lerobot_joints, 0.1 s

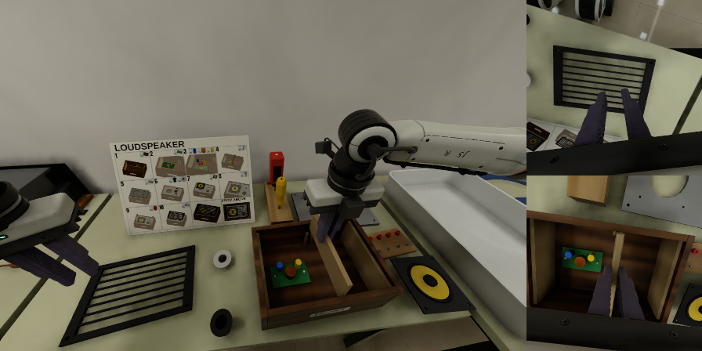R joints 95 55 -87 127 -84 94 75, 354 -204 931, 0 0 -100, -4 -100 0, 9. L joints 113 70 -104 124 -79 92 -108, 360 299 951, 0 0 -100, -33 95 0, 24. Torso joints 326. Base. Camera 154 -16 1306, 76 -15 -64, -19 -98 0
{"right_j1.pos": 94.8, "right_j2.pos": 54.9, "right_j3.pos": -87.2, "right_j4.pos": 127.2, "right_j5.pos": -84.0, "right_j6.pos": 93.8, "right_j7.pos": 75.1, "right_grip.pos": 7, "left_j1.pos": 113.2, "left_j2.pos": 70.4, "left_j3.pos": -104.0, "left_j4.pos": 124.2, "left_j5.pos": -79.2, "left_j6.pos": 92.3, "left_j7.pos": -107.9, "left_grip.pos": 19, "t1.pos": 326.2, "forward.pos": 0.0, "left.pos": 0.0, "turn_left.pos": 0.0}

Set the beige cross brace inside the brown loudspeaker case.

{"right_j1.pos": 93.7, "right_j2.pos": 55.0, "right_j3.pos": -87.8, "right_j4.pos": 127.6, "right_j5.pos": -85.4, "right_j6.pos": 92.9, "right_j7.pos": 75.2, "right_grip.pos": 0, "left_j1.pos": 113.2, "left_j2.pos": 70.4, "left_j3.pos": -104.0, "left_j4.pos": 124.2, "left_j5.pos": -79.2, "left_j6.pos": 92.4, "left_j7.pos": -107.9, "left_grip.pos": 19, "t1.pos": 326.2, "forward.pos": 0.1, "left.pos": 0.0, "turn_left.pos": 0.0}
